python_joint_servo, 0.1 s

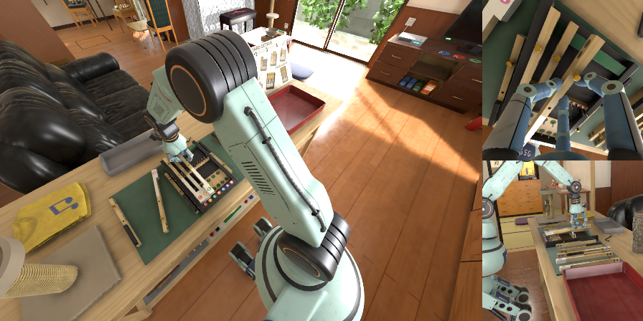R joints -6 28 95 -4 42 98, 519 52 85, 8 -2 -100, 1 -100 2, 25, tips 0 -9 147, 22 15 147, -22 14 146. Torso joints 195. Base. Camera 28 159 673, 41 -40 -82, -70 -71 0
arm.servo_j([-0.107, 0.496, 1.655, -0.064, 0.735, 1.714])
arm.gripper.move(0.025)
arm.move_thumb(0.000, -0.009, 0.147)
arm.move_index(0.022, 0.015, 0.147)
arm.move_middle(-0.022, 0.014, 0.146)
torso.move(0.195)
base.move(0.000, 0.000, 0.000)

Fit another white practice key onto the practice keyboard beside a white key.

arm.servo_j([-0.107, 0.504, 1.658, -0.065, 0.722, 1.715])
arm.gripper.move(0.011)
arm.move_thumb(0.000, 0.005, 0.139)
arm.move_index(0.016, 0.004, 0.143)
arm.move_middle(-0.016, 0.004, 0.143)
